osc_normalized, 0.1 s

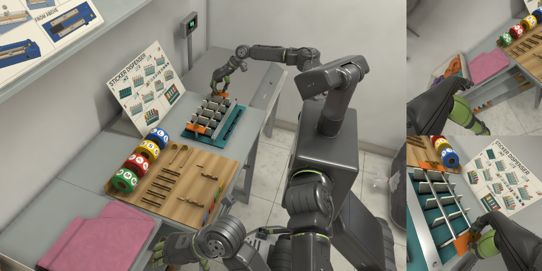R 477 -510 863, -1 0 -100, 90 44 0, 17, tips 15 32 124, 24 64 125, 7 64 126, -10 40 59, -21 40 53. L 310 438 1020, -1 0 -100, -100 0 1, 96, tips 15 12 123, 21 -106 124, 4 -106 125, -13 -107 122, -28 -104 102. Base. Camera 147 783 1792, 23 -70 -68, -95 -31 0

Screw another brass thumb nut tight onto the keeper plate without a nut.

[0.001, 0.005, -0.002, 0.001, 0.003, -0.226, 0.97, 0.000, 0.000, 0.000, 0.000, 0.000, 0.000, 0.000, 0.000, 0.000, 0.000, 0.000, 0.000, 0.000, 0.000, 0.000, 0.000, 0.000, 0.000, 0.000, 0.000, 0.000, -1.00, 0.000, 0.000, 0.000, 0.000, 0.000, 0.000, 0.000, 0.000, 0.000, 0.000, 0.000, 0.000, 0.000, 0.000, 0.000, 0.000, 0.000, 0.000]
